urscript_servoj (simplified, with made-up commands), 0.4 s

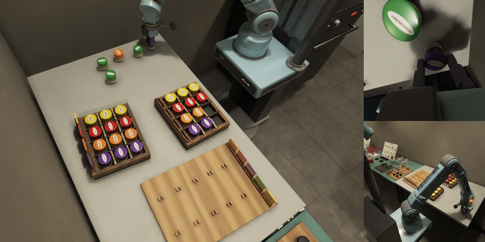R joints 28 38 -5 116 1 30 -36, 448 -241 48, 1 0 -100, -18 -98 0, 41. Torso joints 530. Base. Camera 914 581 861, -36 -41 -84, -83 55 9
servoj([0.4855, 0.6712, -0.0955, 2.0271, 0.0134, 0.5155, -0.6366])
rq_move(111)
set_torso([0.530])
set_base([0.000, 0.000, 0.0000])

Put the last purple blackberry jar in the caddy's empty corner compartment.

servoj([0.4796, 0.6504, -0.0997, 2.0295, 0.0048, 0.5368, -0.6370])
rq_move(145)
set_base([0.000, 0.000, -0.0003])
